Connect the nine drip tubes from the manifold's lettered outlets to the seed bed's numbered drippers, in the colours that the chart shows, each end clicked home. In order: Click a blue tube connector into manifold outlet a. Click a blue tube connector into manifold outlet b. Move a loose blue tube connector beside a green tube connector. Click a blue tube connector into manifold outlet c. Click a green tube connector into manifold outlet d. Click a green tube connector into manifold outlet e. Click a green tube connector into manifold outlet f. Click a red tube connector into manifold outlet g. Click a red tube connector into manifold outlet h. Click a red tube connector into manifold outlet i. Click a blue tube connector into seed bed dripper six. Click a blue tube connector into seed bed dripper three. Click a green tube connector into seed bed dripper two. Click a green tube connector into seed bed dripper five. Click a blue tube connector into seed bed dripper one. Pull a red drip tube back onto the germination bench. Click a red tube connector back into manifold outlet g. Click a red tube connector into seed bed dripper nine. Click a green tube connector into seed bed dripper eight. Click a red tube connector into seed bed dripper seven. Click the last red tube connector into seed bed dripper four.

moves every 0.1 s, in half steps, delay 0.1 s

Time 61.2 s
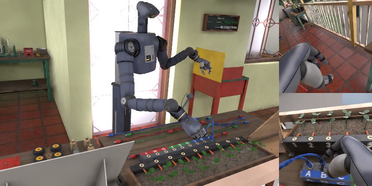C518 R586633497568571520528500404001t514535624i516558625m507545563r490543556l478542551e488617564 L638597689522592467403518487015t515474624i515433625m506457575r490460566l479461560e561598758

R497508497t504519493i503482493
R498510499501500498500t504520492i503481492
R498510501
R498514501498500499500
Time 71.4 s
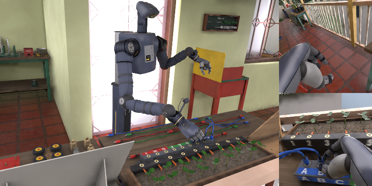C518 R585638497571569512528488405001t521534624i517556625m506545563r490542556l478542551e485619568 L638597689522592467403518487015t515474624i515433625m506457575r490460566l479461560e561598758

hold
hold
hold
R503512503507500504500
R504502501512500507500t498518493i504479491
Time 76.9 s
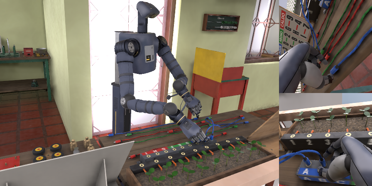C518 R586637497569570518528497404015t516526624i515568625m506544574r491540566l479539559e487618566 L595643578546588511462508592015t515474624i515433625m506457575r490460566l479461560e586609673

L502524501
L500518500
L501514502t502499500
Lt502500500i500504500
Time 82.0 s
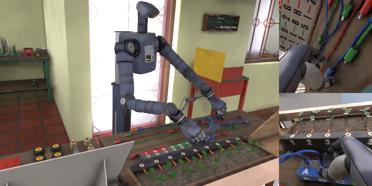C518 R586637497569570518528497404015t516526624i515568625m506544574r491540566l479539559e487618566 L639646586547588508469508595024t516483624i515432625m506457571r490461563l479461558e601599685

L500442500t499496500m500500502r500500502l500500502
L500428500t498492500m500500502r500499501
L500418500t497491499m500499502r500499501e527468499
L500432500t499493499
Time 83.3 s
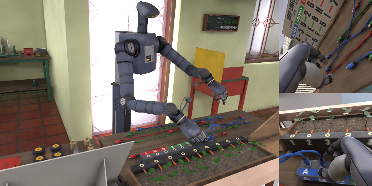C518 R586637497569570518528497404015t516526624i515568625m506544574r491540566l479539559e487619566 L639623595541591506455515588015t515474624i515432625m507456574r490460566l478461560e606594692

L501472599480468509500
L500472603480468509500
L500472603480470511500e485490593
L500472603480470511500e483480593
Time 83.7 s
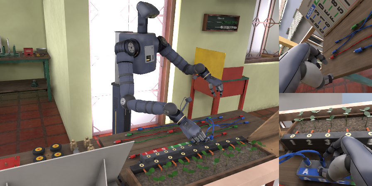C518 R586637497569570518528497404015t516526624i515568625m506544574r491540566l479539559e487619566 L639617617534594499435524572015t515474624i515432625m507456574r490460566l478461560e604596711

L500472603480470509500
L500472603480470509500
L500472603480468511500
L502472603480468511500
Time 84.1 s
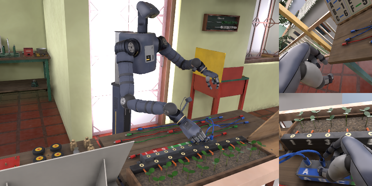C518 R586637497569570518528497404015t516526624i515568625m506544574r491540566l479539559e487618566 L639611639528596491419528551015t515474624i515432625m507456574r490460566l478461560e599591733

L503472605482470511500
L500474603482470511500e468396599
L499474599482470509500
L501476581483476507500
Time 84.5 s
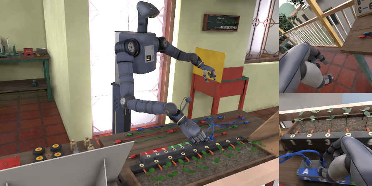C518 R586637497569570518528497404015t516526624i515568625m506544574r491540566l479539559e487618566 L639605662523596482407527526015t515474624i515432625m507456574r490460566l478461560e592574755

L498482556487482506500e493314529
L498486546491486506500e496320501
L501486551491484506500
L501484560486478508500
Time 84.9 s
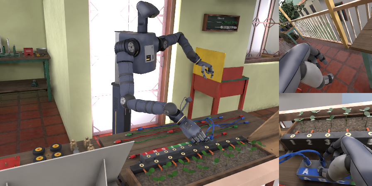C518 R586638497569571518528497404015t516526624i515568625m506544574r491540566l479539559e487618566 L638601675522595477404525511015t515474624i515432625m507456574r490460566l478461560e589536763

L501480566482472509500
L498484556484474508500
L500490537487480507500
L501496518493488504500
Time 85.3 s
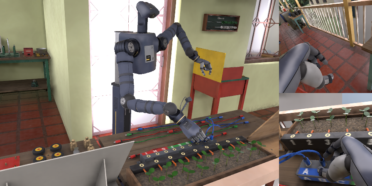C518 R585637497569570518528497404015t516526624i515568625m506544574r491540566l479539559e487618566 L638597687521593469402519490015t515474624i515432625m507456574r490460566l478461560e580516763

L502500506
hold
L500500500500500500500
R498498501
R493488498 L500500500
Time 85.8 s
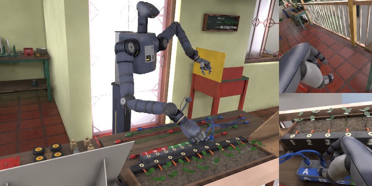C518 R586637497569570518528497404015t516526624i515568625m506544574r491540566l479539559e487618566 L638597688521592467403518486015t515474624i515432625m507456574r490460566l478461560e578514763

R484472496
R471452491
R460434488
R451418488
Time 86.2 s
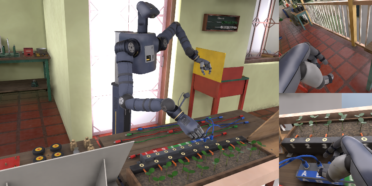C518 R581629495569571518528497404015t516526624i515568625m506544574r491540566l479539559e484618564 L639597688521592467403518487015t515474624i515432625m507456574r490460566l478461560e578514763

R447412487
R453420488
R462434489
R471452493
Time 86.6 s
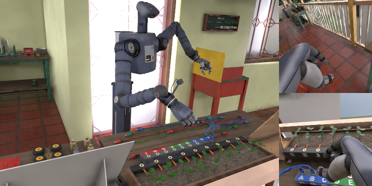C518 R570612493569570518528497404015t516526624i515568625m506544574r491540566l479539559e478615559 L638597688521592467403518487015t515474624i515432625m507456574r490460566l478461560e578514763

R480466495
R491482496
hold
hold
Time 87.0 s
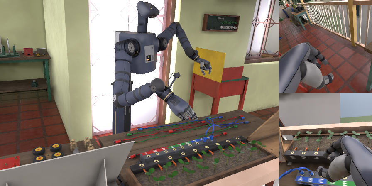C518 R567605492569571518528497404015t516526624i515568625m506544574r491540566l479539559e476613556 L638597688521592467403518487015t515474624i515432625m507456574r490460566l478461560e578514763

hold
R500502500499500502500
R496508499498502507500
R493516498497504511500
R491524496494506518500
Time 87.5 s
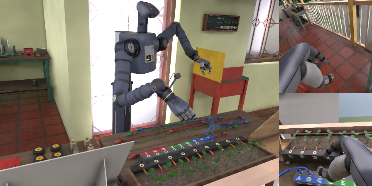C518 R566607492566573516527497404015t516526624i515568625m506544574r491540566l479539559e476613555 L639597688521592467403518487015t515474624i515432625m507456574r490460566l478461560e578514763

R486530493490508525500e502500499
R479532491488510532500e504502501
R472534489487514537500e504500501
R465532484484518540500e504500501
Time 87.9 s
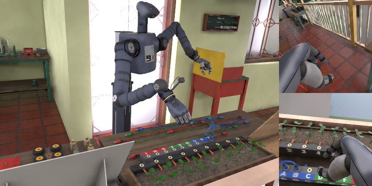C518 R562614490550586506522495403015t515526624i515568625m506544574r491540566l479539559e476613555 L639597688521592467403518487015t515474624i515432625m507456574r490460566l478461560e578514763

R459528484480520542500e504500501
R451520486476522544500e502502499
R445510488473524546500e500502500
R438504494472524549500e496500501
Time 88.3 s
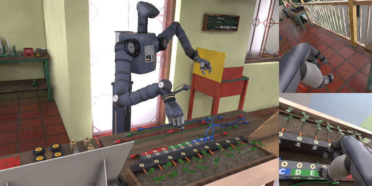C518 R550620486520597486509484402015t515526624i515568625m506544574r491540566l479539559e476613555 L639597688521592467403518487015t515474624i515432625m507456574r490460566l478461560e578514763

R433496503468522552500e491502504
R430492516465520555500e483504507
R432484526464520553500e479504508
R436474533465520549500e479504508
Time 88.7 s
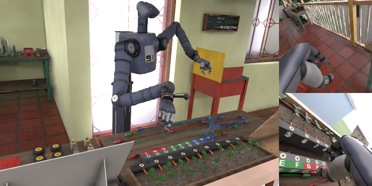C518 R534618486478590462504462408015t515526624i515568625m506544574r491540566l479539559e474613556 L639597688521592467403518487015t515474624i515432625m507456574r490460566l478461560e578514763

R444470540466520542500e479504508
R452468544466518536500e479504508
R457466547467516532500e479502508
R461470550470514527500
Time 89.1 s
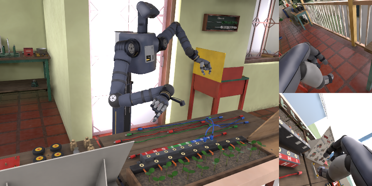C518 R521610495448567446506440420015t515526624i515568625m506544574r491540566l479539559e469614558 L639597688521592467403518487015t515474624i515432625m507456574r490460566l478461560e578514763

R465478555476512527500
R466496559487506530500
R469510554498500532500
R474514542503498528500
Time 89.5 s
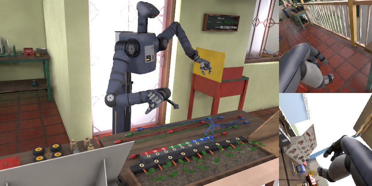C518 R513606507434546441516431429015t515526624i515568625m506544574r491540566l479539559e463614560 L639597688521592467403518487015t515474624i515432625m507456574r490460566l478461560e578514763

R482512527503498520500
R491508513503498512500
hold
hold
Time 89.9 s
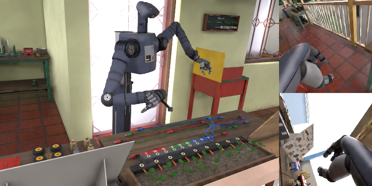C518 R510608512429538440526435428015t515526624i515568625m506544574r491540566l479539559e458614562 L638597688521592467403518487015t515474624i515432625m507456574r490460566l478461560e578514763

hold
R499508511510500499500e502514522
R499518521518498499500e504526545
R499530535525496500500e503534565
R498540546531496500500e504538584
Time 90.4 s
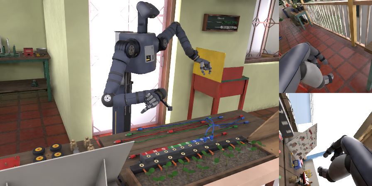C518 R509610514430542443526440424015t515526624i515568625m506544574r491540566l479539559e458617566 L638597688521592467403518487015t515474624i515432625m507456574r490460566l478461560e578514763

R496552555533496500500e506538602
R495560559531496500500e508534616
R494564557531496500500e505522606
R497566552533496500500e495508567
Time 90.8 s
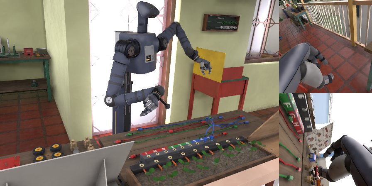C518 R509622526431555453528460413015t515526624i515568625m506544574r491540566l479539559e460625588 L639597688521592467403518487015t515474624i515432625m507456574r490460566l478461560e578514763

R498560540533494501500e490500525
R496552526533494501500e492500510
R497540513529496499500e498500507
R500526506520498499500
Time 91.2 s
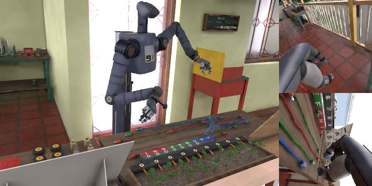C518 R508635535432565465532483407015t515526624i515568625m506544574r491540566l479539559e458626597 L638597688521592467403518487015t515474624i515432625m507456574r490460566l478461560e578514763

R501512502510500499500
R501504502504500499500
hold
hold
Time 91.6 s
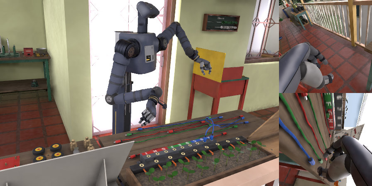C518 R508639537433569471533492406015t515526624i515568625m506544574r491540566l479539559e459626598 L639597688521592467403518487015t515474624i515432625m507456574r490460566l478461560e578514763

R498514501500492500500
R496530501500484500500
R496534501
R498530501500496500500
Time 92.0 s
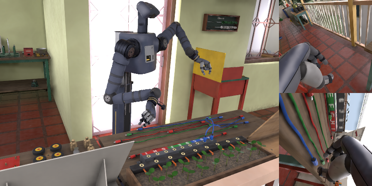C518 R508642537435569467538493408015t515526624i515568625m506544574r491540566l479539559e455625599 L639597688521592467403518487015t515474624i515432625m507456574r490460566l478461560e578514763

R500524500
R500518500
R501510502
hold
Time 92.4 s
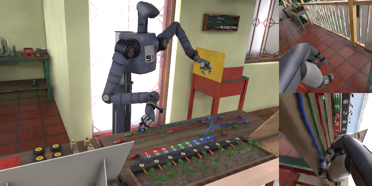C518 R508648537435569466540493409015t515526624i515568625m506544574r491540566l479539559e453624600 L639597688521592467403518487015t515474624i515432625m507456574r490460566l478461560e578514763

R500502500t500502500i501497500
Rt500507499i501492499m500500498r499500498l500500498
Rt501509498i502490498m500500497r500500497
Rt501506499i501493498m500500497r500500497l501500497
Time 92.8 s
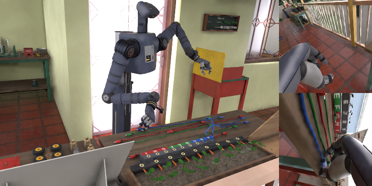C518 R508648537436569466540492409011t514528624i515566625m507544573r490540565l479539558e453624600 L639597688521592467403518487015t515474624i515432625m507456574r490460566l478461560e578514763

Rt501505499i501494498m500500497r500500497
Rt501504500i501495499m500500497r500500497l500500498
Rt501505499i501494499m500500497l500500498
Rt501506499i501494499m500500497r500501497l500500498
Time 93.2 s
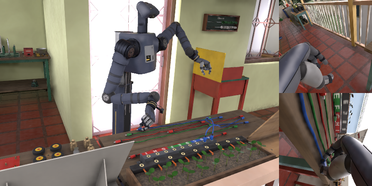C518 R508648537436569466540492409004t514533623i516561624m507544569r490540561l479539555e453625600 L638597688521592467403518487015t515474624i515432625m507456574r490460566l478461560e578514763

Rt501507498i501493498m500500497l501501498
R498500499t501506498i501495498l500500499
R498494499t501501500i500499500m500500502r500500502l500500502
R499494498t500495501i499506501r500499504l500500502
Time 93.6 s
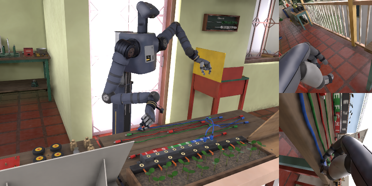C518 R508648537436569466540493409003t515534623i516559623m507544566r490541559l479540554e453625600 L638597688521592467403518487015t515474624i515432625m507456574r490460566l478461560e578514763

R500502500t500492502i499508502m499500507l500499505
R500508500t500492501i499508501
R500506500t500505501i500498501m500500505r500500504l500500503
Rt500502500
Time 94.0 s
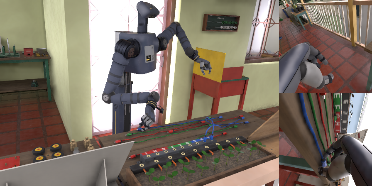C518 R508648537435569466540492409014t514526625i515567625m506543573r491540563l478539558e453624600 L638597688521592467403518487015t515474624i515432625m507456574r490460566l478461560e578514763

Rt501502500
Ri501492499
Ri501492499
Ri501492499
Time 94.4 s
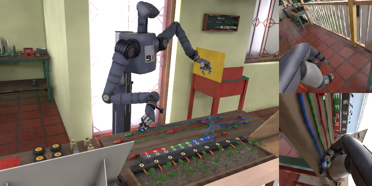C518 R508648537436569466540492409011t514528625i515564626m507543574r491540566l478539559e453624600 L639597688521592467403518487015t515474624i515432625m507456574r490460566l478461560e578514763

Ri501492499
Ri501492499
Ri501491499
Ri502491499
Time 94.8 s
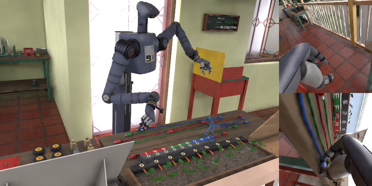C518 R508648537436568466540492409009t514528625i515560627m507544574r491540566l478539559e453625600 L639597688521592467403518487015t515474624i515432625m507456574r490460566l478461560e578514763

Rt501505499i501493498
Rt501511498i502488496m500500498r499500499l500500499
Rt502515496i503484494m500500497r500500497l501500497
Rt502514496i503483494m500500497r500500497
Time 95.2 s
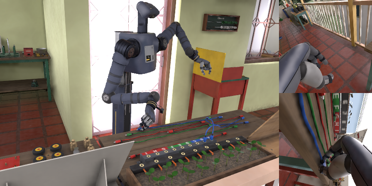C518 R508648537436568466540492409003t514532624i516557626m507544573r490540565l478539559e453625600 L638597688521592467403518487015t515474624i515432625m507456574r490460566l478461560e578514763

Rm500500497r500500497
Rm500500497r500500497l501500498
Rm500500497r500500497l500500498
Rm500500497r500500497l500500498
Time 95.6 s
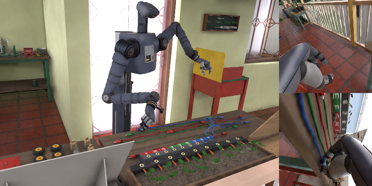C518 R508647537436568466540492409002t515533624i516557626m507544569r490540561l479539555e453625600 L638597688521592467403518487015t515474624i515432625m507456574r490460566l478461560e578514763

Rm500500497r500500497l500500498
R498500501503500497500
R498486501507500488500t502513496i503482493m500500497r500501498l500501498
R504466499511500479500m500500497
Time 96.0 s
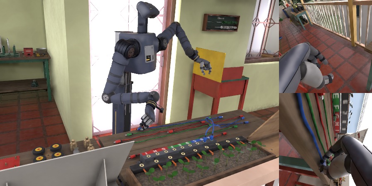C518 R508647537437570467540492409002t515533624i516556626m507544566r491540558l479540553e453624600 L639597688521592467403518487015t515474624i515432625m507456574r490460566l478461560e578514763

R512446499513502472500t501510497i502487495
R528440495514502467500t501507498i502491497m500501498r499501499l500501499e524506489
R548444485514502465500i501492497m500501500r499502500e538508465
R562454475514502465500l500501500e548506446
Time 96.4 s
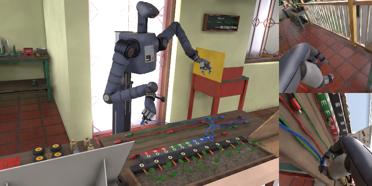C518 R513637536455586475537493407004t514531624i516555626m507544563r490541557l478541552e455625600 L638597688522592467403518487015t515474624i515432625m507456574r490460566l478461560e578514763

R568466468514500465500m500500502l500500501e558508454
R568474461514500467500i501492498e561506465
R567480457514500465500e548498454
R566484453514502465500t502509498i502490497e540494454
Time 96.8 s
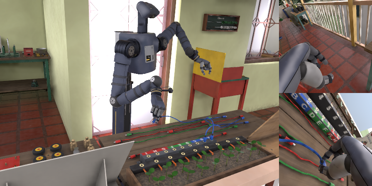C518 R529630529478596485535493406004t514531624i516556626m507545565r490542558l478541552e467626590 L639597688522592467403518487015t515474624i515432625m507456574r490460566l478461560e578514763

R566488452514502465500t502511497i502488496m500500499r500500499l501500499e546496469
R565490450514500465500t502512497i502487495r500501499e546496478
R565492448514500465500t502514496i502486495m500500498e536492472
R562492446513502463500t502515495i503485494r500501499e526488464
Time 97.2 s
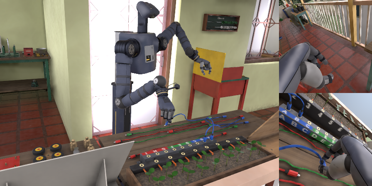C518 R544627519504600496533495406004t515531624i516555626m507545564r490543557l479541551e478625581 L639597688521592467403518487015t515474624i515432625m507456574r490460566l478461560e578514763

R562496444513502463500t502516495e527490468
R559498443514502465500l500501500
R559500443512500466500
R561504442511500464500
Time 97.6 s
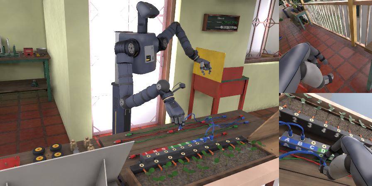C518 R559626507530595507530497405003t514532624i517555626m507545563r490543556l478542551e485623574 L638597688522592467403518487015t515474624i515432625m507456574r490460566l478461560e578514763

R559510443513502463500
R552518445514502465500
R540526454512502466500
R525530469510502468500t504515496
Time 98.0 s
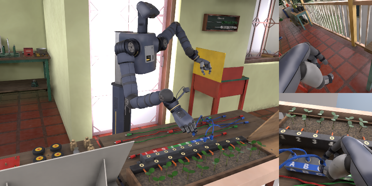C518 R573628495554583516529499404003t514532624i517555626m507545563r490543556l478542551e493620570 L639597688521592467403518487015t515474624i515432625m507456574r490460566l478461560e578514763

R510530485509502473500e487502499
R502524493508502481500
hold
Rt504511497i501489496r500500499
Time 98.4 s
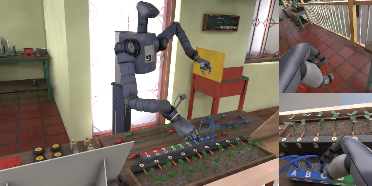C518 R576633492568571521528501404003t514532624i517555626m507545563r490543556l478542551e493619569 L638597688522592467403518487015t515474624i515432625m507456574r490460566l478461560e578514763

Rt504507498i500493497
Rt504508498m500500501r500499500l500499500
Ri500492498r500499501l500499501
R498500501499500498500t502508498i501493498m500500502
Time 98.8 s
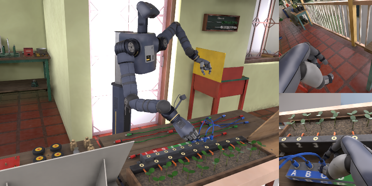C518 R576633492568571520528501404004t516531624i516556626m507545563r490543556l478542551e493619570 L639597688521592467403518487015t515474624i515432625m507456574r490460566l478461560e578514763

R500504500t500509498i501491498
R500508500502500499500i501491497
R500510500504500501500m500500499
R498510499r500501500
